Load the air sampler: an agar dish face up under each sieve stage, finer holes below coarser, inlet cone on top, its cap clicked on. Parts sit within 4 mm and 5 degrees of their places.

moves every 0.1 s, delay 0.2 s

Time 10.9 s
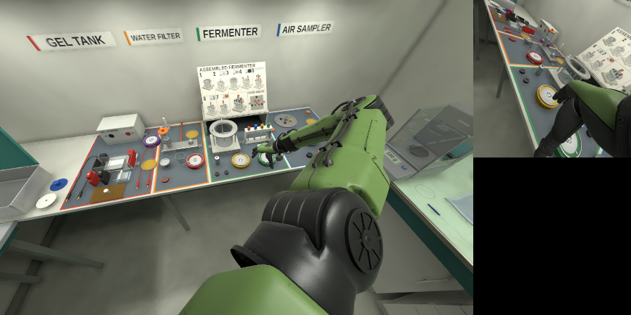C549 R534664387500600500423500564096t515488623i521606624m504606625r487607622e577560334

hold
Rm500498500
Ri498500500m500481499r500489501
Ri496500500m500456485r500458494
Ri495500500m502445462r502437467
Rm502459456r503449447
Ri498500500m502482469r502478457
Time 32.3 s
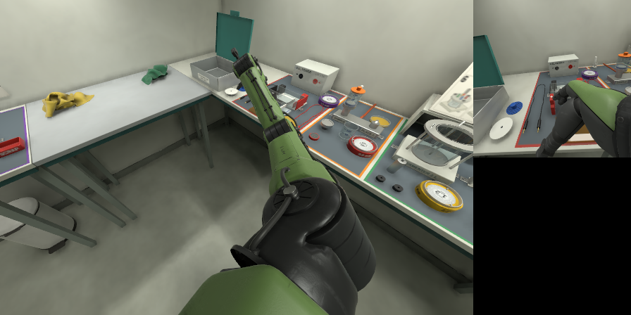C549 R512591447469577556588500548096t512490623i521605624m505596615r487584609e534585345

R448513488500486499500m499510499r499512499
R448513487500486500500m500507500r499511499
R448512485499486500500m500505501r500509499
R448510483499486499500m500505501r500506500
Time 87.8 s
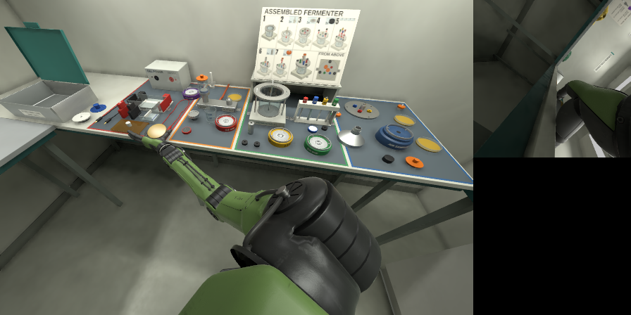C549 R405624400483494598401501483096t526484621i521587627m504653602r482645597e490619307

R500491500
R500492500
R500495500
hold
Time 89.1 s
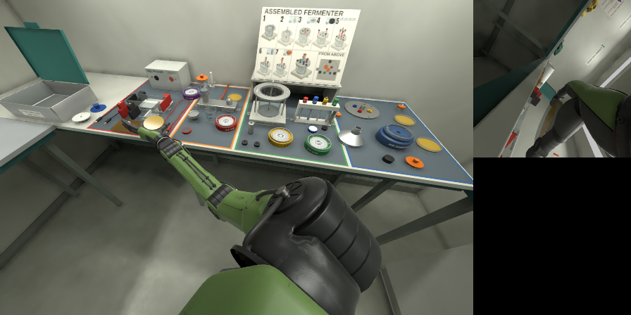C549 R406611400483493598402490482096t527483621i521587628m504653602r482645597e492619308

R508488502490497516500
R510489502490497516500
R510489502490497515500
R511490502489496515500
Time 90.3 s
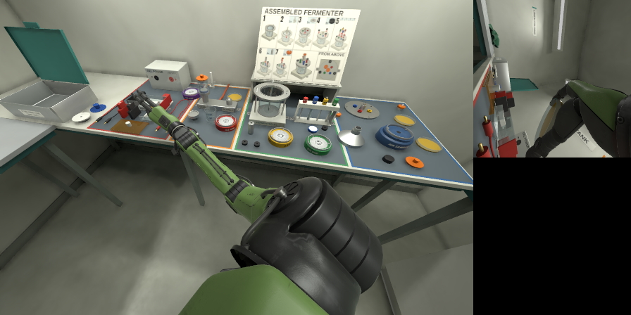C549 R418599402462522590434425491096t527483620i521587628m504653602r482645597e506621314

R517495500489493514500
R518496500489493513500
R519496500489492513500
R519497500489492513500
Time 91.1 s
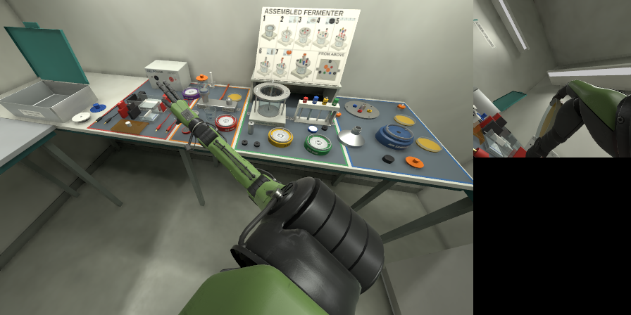C549 R432596402434528570468406509096t527483620i521587628m504653602r482645597e525620319

R520497498488490510500
R521497498488489509500
R521498498488489508500
R521498498488489508500
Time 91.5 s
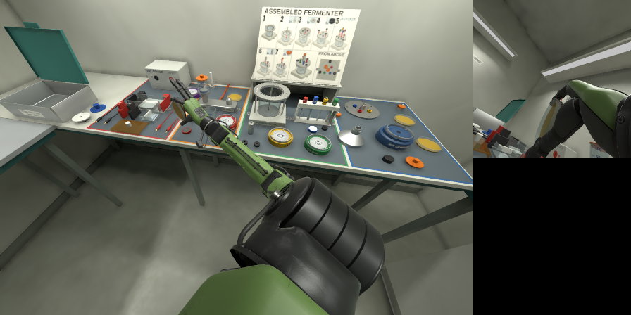C549 R440594400421528554481404522096t527483620i521587628m504653602r482645597e536617321

R521498497487488507500
R522498496486488506500
R522498496486488505500
R521498496486488505500
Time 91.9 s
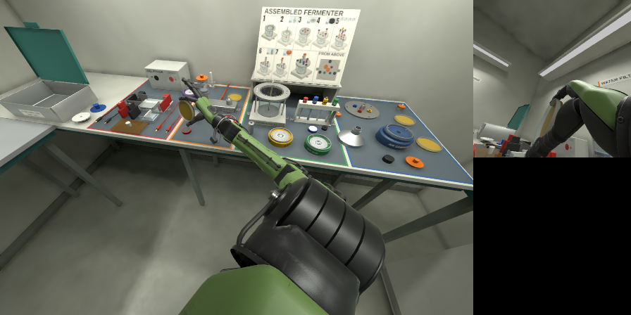C549 R449594399410527535486408536096t527483620i521587628m504653602r482645597e547611324

R521498496486488504500
R521498496485488503500
R521498496485488502500
R520498495485488501500
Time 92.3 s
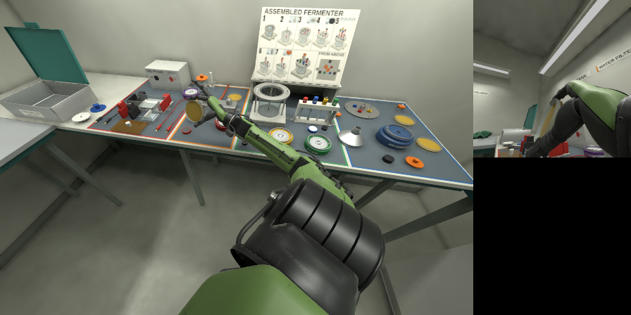C549 R458593396404526513484416552096t527483620i521587628m504653602r482645597e557604326

R520498495484489501500
R520499495484489500500
R520499495484489499500
R519499494484489499500
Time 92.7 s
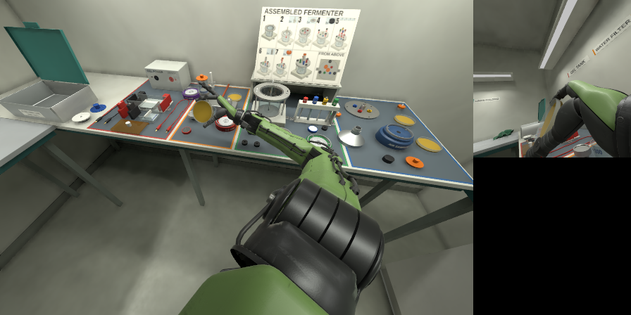C549 R467592394403524490476429566096t527483620i521587628m504653602r482645597e565595328

R518499494484490498500
R518499494484490497500
R519498494484490497500
R518499494484491496500
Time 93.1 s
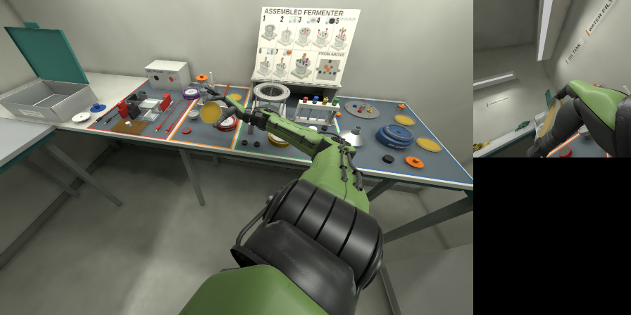C549 R475592391407521470464447576096t527483620i521587628m504653602r482645597e570587330

R518499495483491495500
R517499494483492495500
R517499494484492494500
R516499494485492493500
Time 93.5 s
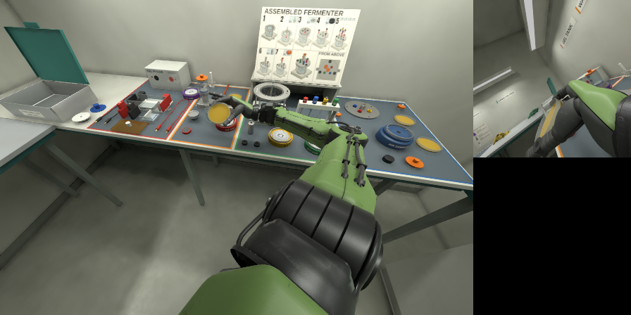C549 R483591388413517453450468581096t527483620i521587628m504653602r482645597e574578331

R515499494486493492500
R512499495488494493500
R510499496491496494500
R506499498495498497500
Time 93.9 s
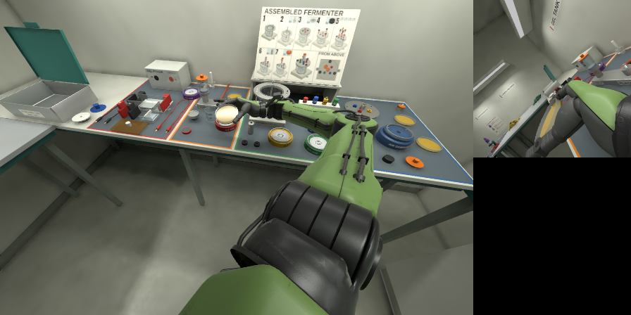C549 R490591385421513441440492579096t527483620i521587628m504653602r482645597e576570333

R502499499498499499500
hold
R499500499
B500500499
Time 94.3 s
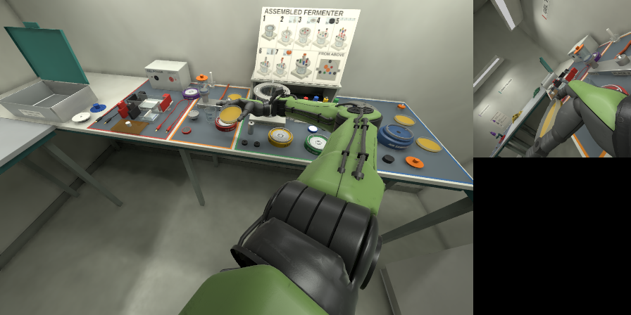C549 R493591384424512436436503577096t527483620i521587628m504653602r482645597e576566334

B500500493
B500500481
R501500500 B500500466
B500500453
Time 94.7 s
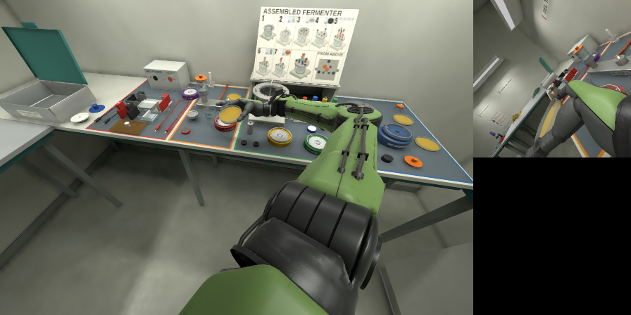C549 R493591384424512436436503577096t527483620i521587628m504653602r482645597e575566334

R502500500 B500500443
B500500434
R501499500 B500500428
R501499500 B500500424
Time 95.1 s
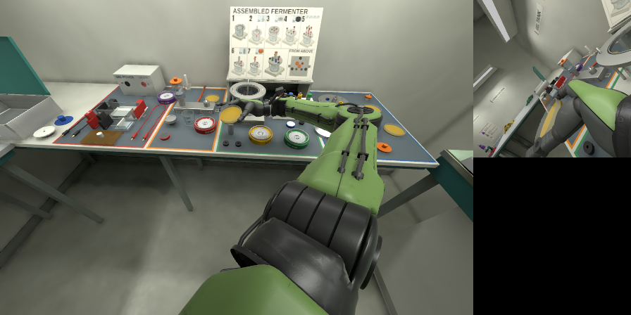C549 R493591384424512436436503577096t527483620i521587628m504653602r482645597e573566335

B500500423
B500500424
B500500428
B500500435
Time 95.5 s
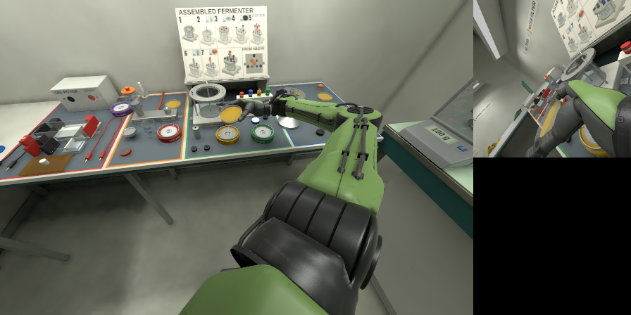C549 R494591384424512436436503577096t527483620i521587628m504653602r482645597e573566335

B500500445
B500500456
R498500500 B500500469
R498500499 B500500482
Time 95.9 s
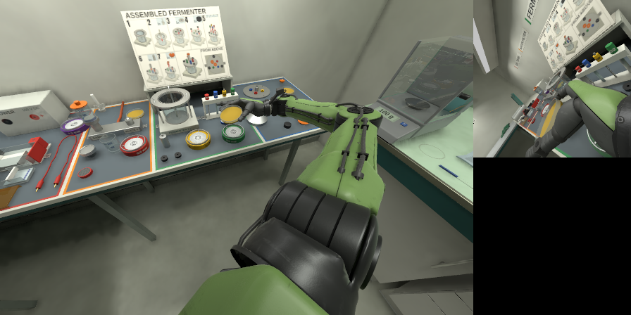C549 R494591384424512436436503577096t527483620i521587628m504653602r482645597e574566335

R498500499 B502500491
R498499499 B509500487
B519500472
R499501501 B530499454
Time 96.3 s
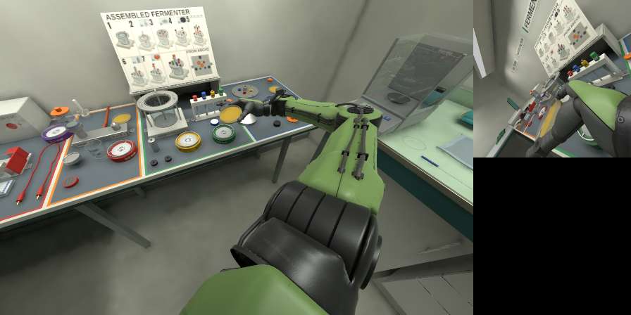C549 R493591384424512436436502577096t527483620i521587628m504653602r482645597e575566334

R500501502 B538498441
R501501502 B544497433
B546497430
B546497430
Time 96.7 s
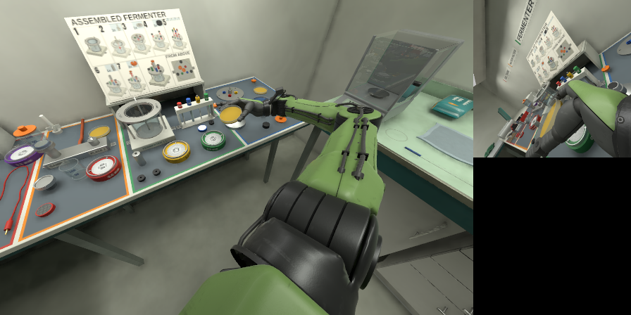C549 R493591384424512436436503577096t527483620i521587628m504653602r482645597e575566334

B543497434
B537498443
B529499456
R500499498 B519499471
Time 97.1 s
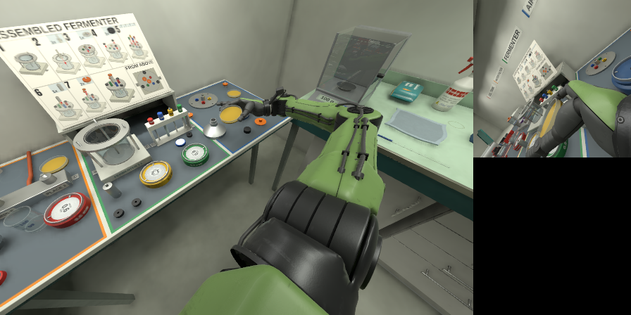C549 R494591384424512436436503577096t527483620i521587628m504653602r482645597e575566334

B509499486
R499499498
hold
hold
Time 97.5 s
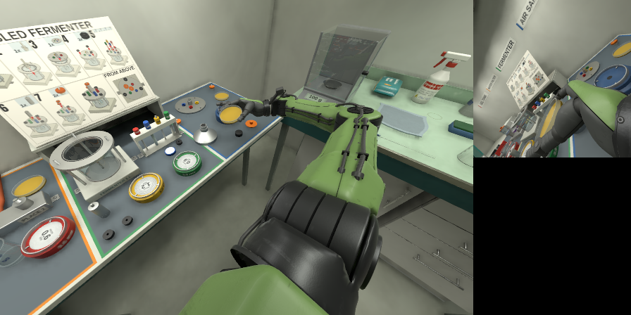C549 R493591384424512436436503577096t527483620i521587628m504653602r482645597e576566333

hold
R500500500
hold
hold
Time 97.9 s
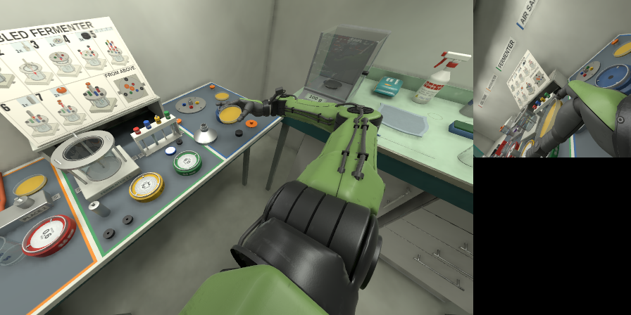C549 R493591384424512436436503577096t527483620i521587628m504653602r482645597e576566333

hold
R499500510500505500500 B500500500
R498501520500511500500
R498501527500515500500
R498501529500516501500
R498502530500517501500
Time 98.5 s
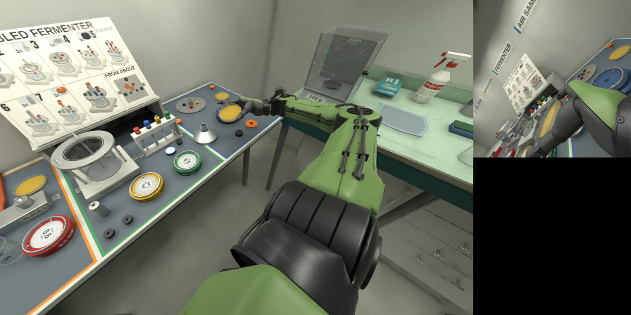C549 R493591388419512442442503581096t527483620i521587628m504653602r482645597e576567333

R498503529500517501500
R498503527499517501500
R498503526499516501500
R498503524500516500500
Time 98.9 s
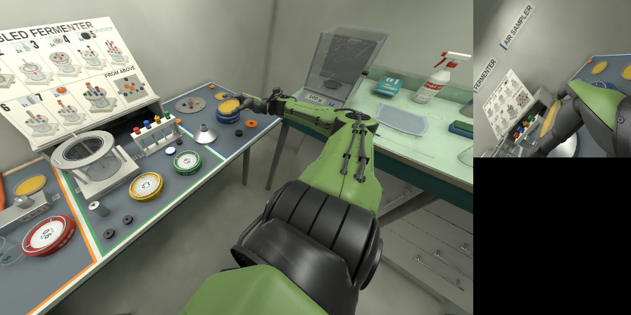C549 R491592401408511463463502593096t527483620i521587628m504653602r482645597e575570333

R498504522500515500500
R498503520500515500500
R498504519500515501500
R498503518500514501500
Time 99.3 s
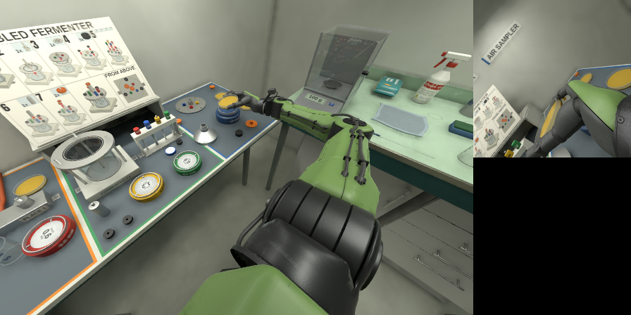C549 R490593412402510484485503599096t527483620i521587628m504653602r482645597e574574332

R499504517500514500500
R499504516500514500500
R498504515500515500500
R498504516500515500500
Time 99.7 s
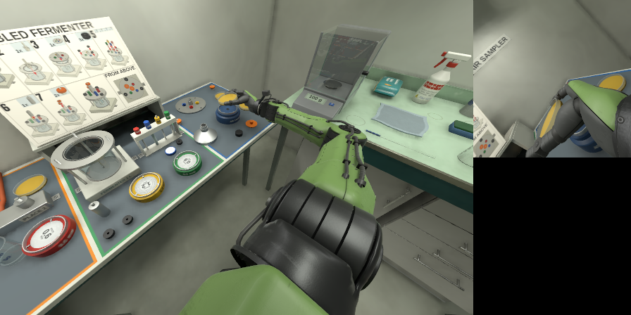C549 R490595421401509505506503600096t527483620i521587628m504653602r482645597e573580332

R499505517501515500500
R499506517501515500500
R498506517500514500500
R497506514500510500500
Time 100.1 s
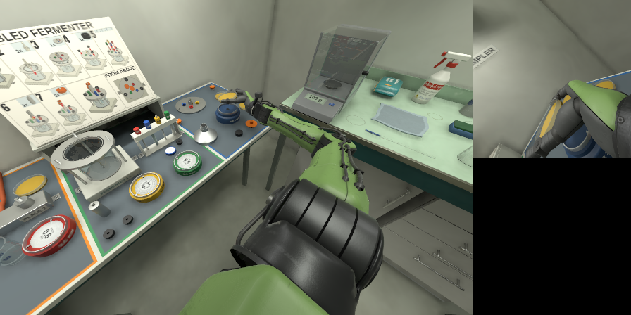C549 R490597429404509527527502596096t527483620i521587628m504653602r482645597e568587331

R497505510500507500500
R499503505
hold
hold
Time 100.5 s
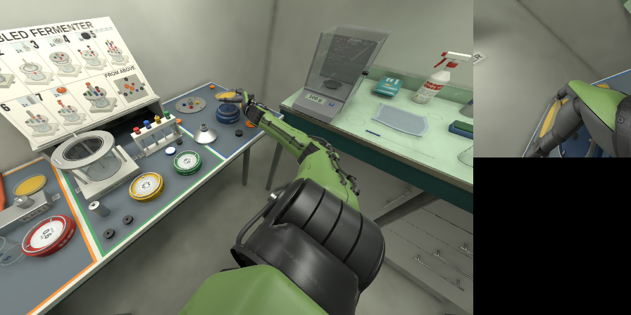C549 R489599435409509541541502591096t527483620i521587628m504653602r482645597e561595331

hold
R499507501500499501500
R499515502501497502500
R499520502501497502500
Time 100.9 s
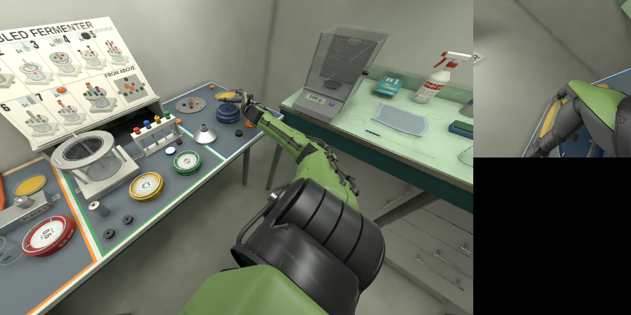C549 R489600436410509542542502591096t527483620i521587628m504653602r482645597e560595331

R500519501501498502500
R500516500
R500513500500499501500
R499511499
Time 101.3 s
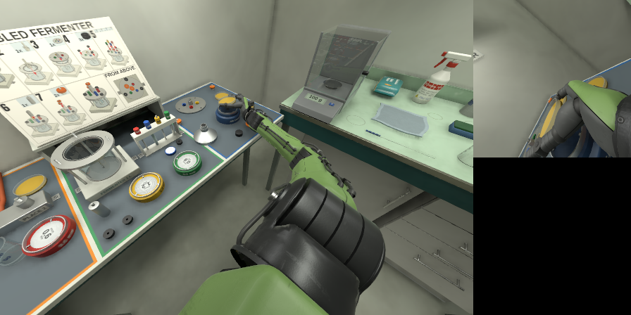C549 R489607436408506538538503592096t527483620i521587628m504653602r482645597e556599330

R500509500
R500507500
R500505500
hold
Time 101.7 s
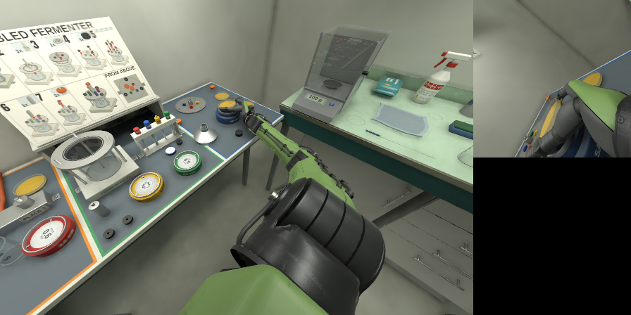C549 R489612436407505538538503593096t527483620i521587628m504653602r482645597e554602330

hold
hold
Rt492497500i499499501
R500500499t494496499i499503500
Rt497497499i499505500
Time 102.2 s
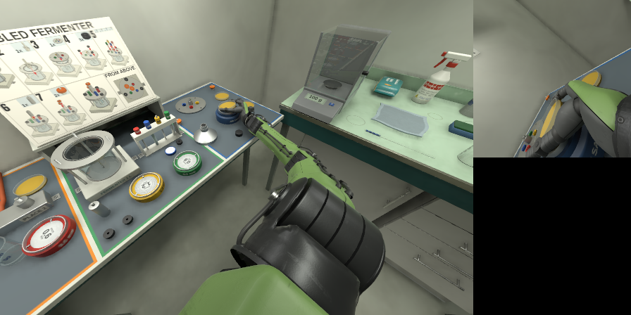C549 R489613436407505538538503593096t527483620i521587628m504653602r482645597e553602330

Rt500499500i501509499
Rt497500500i501509498
Rt495500500i501513497
Rt495500500i500511497
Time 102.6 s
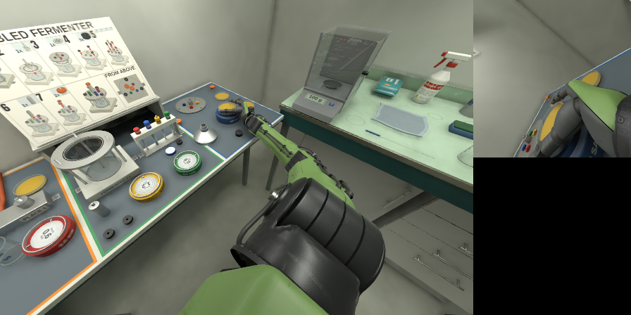C549 R489613436407505538538503593096t522479620i521595627m504653602r482645597e553602330

Ri500509497
Ri500506498
hold
hold
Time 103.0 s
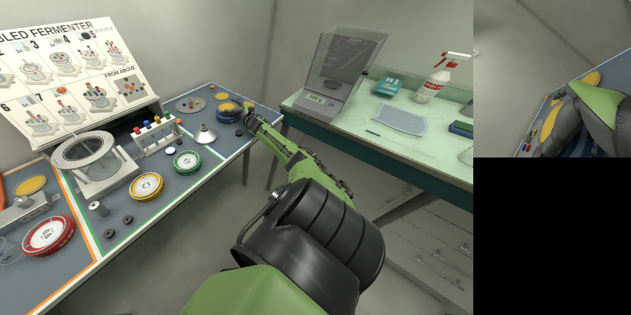C549 R489613436407505538538503593096t516480620i521606624m504653602r482645597e553602329

R500491499
R499481499
R499471498
R499467497500501500500
R499469498
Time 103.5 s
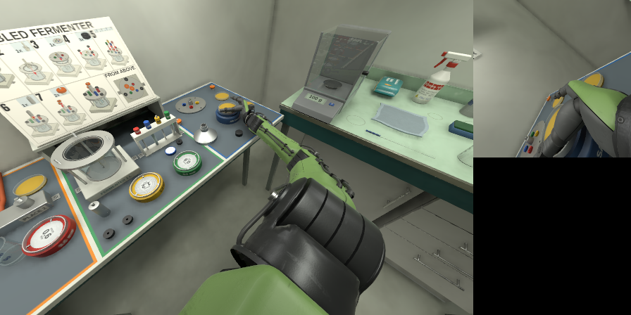C549 R489609436408505538538503593096t516479620i521608623m504653602r482645597e555601330

R499474498500502500500
R499485499
hold
R500500500
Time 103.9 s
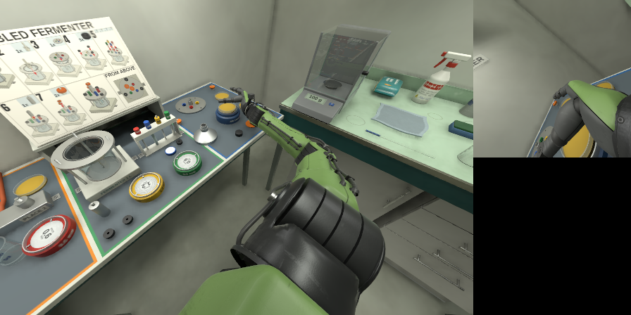C549 R488597435408505539540503592096t516479620i521608623m504653602r482645597e560594332

hold
Ri500501500
Rt500498499i500504498m500499501
Rt499493495i500511494m500497502r501498502
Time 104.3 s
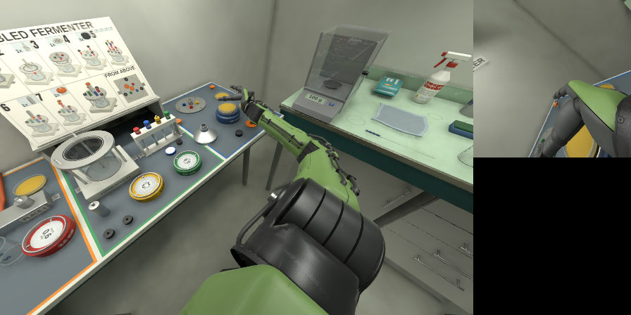C549 R488595435408505540540503592096t516479620i521608623m504653602r482645597e561594332

Rt501489492i500517489m500487506r503496503
Rt499488489i500518487m500481505r504490506
Rt496492492i500513489m500483503r504491504
Rt499495494i500507491
Rr501498500
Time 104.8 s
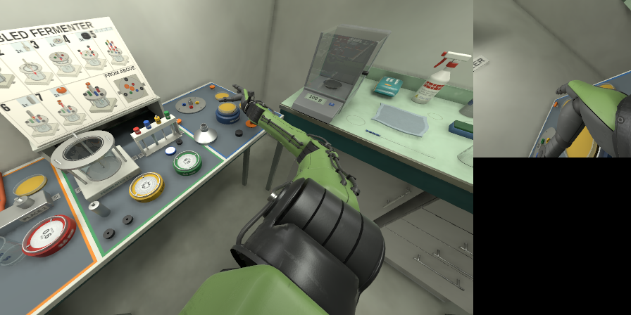C549 R488595435408505540540503592096t516467610i521624614m504636608r486637603e561594332

Rr500497501
R500499501500501499500t500503503i500495504m500495504r500492506
R505495506500505498500t500511509i500489509m500487510r500485511
R509490512499510496500t500511509i500489509m500487510r500487510
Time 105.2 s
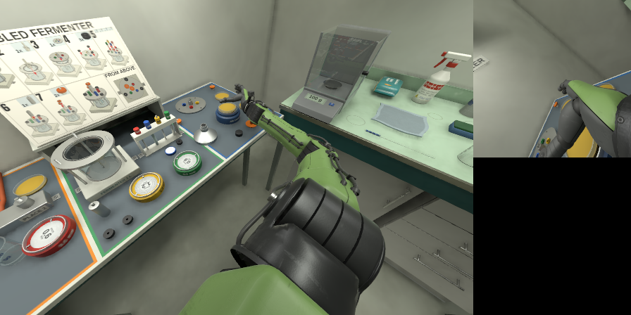C549 R488595435409506540540503592096t515464606i521629607m504631608r487632604e561594332

R513487515499513494500t500509507i500496503m500494504r500494504
R516485516498515493500i500498502m500499501r500497502
R518484515497516493500t500501500i500497501m500498500
R519483513497517493500t500494496i500497502m500498502
